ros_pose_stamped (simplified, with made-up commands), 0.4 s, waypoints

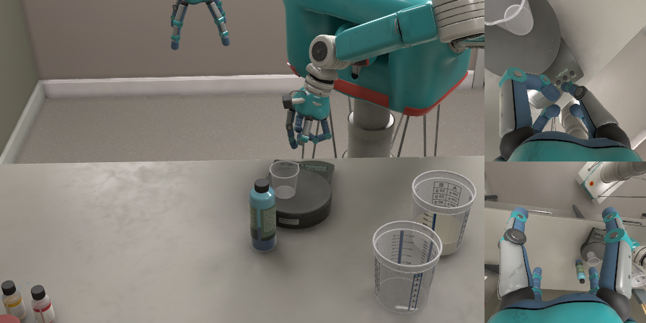R 473 -150 304, 0 0 -100, 0 100 0, 126, tips 0 -73 123, 72 0 123, 0 72 123, -72 0 123. L 423 63 79, 36 -16 -92, 57 -74 35, 6, tips 0 0 123, 19 0 91, 0 -19 91, -19 0 91. Camera 1470 846 977, -60 -54 -58, -65 76 -4
right_pose: {position: {x: 0.4734, y: -0.1499, z: 0.3039}, orientation: {x: 0.000, y: -1.000, z: 0.000, w: 0.001}}
right_gripper: {position: 0.1261}
right_thumb: {thumb_x: 0.0000, thumb_y: -0.0725, thumb_z: 0.1232}
right_index: {index_x: 0.0724, index_y: 0.0000, index_z: 0.1233}
right_middle: {middle_x: 0.0000, middle_y: 0.0724, middle_z: 0.1233}
right_ring: {ring_x: -0.0724, ring_y: 0.0000, ring_z: 0.1233}
left_pose: {position: {x: 0.4230, y: 0.0630, z: 0.0793}, orientation: {x: 0.922, y: 0.331, z: 0.145, w: 0.136}}
left_gripper: {position: 0.0060}
left_thumb: {thumb_x: 0.0000, thumb_y: 0.0000, thumb_z: 0.1232}
left_index: {index_x: 0.0190, index_y: 0.0000, index_z: 0.0914}
left_middle: {middle_x: 0.0000, middle_y: -0.0195, middle_z: 0.0911}
left_ring: {ring_x: -0.0190, ring_y: 0.0000, ring_z: 0.0915}

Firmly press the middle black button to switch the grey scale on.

right_pose: {position: {x: 0.4733, y: -0.1501, z: 0.3040}, orientation: {x: 0.000, y: -1.000, z: 0.000, w: 0.000}}
left_pose: {position: {x: 0.4254, y: 0.0586, z: 0.0631}, orientation: {x: 0.922, y: 0.331, z: 0.145, w: 0.136}}
left_gripper: {position: 0.0058}
left_thumb: {thumb_x: 0.0000, thumb_y: 0.0001, thumb_z: 0.1232}
left_index: {index_x: 0.0191, index_y: 0.0000, index_z: 0.0912}
left_middle: {middle_x: 0.0000, middle_y: -0.0196, middle_z: 0.0910}
left_ring: {ring_x: -0.0191, ring_y: 0.0000, ring_z: 0.0912}
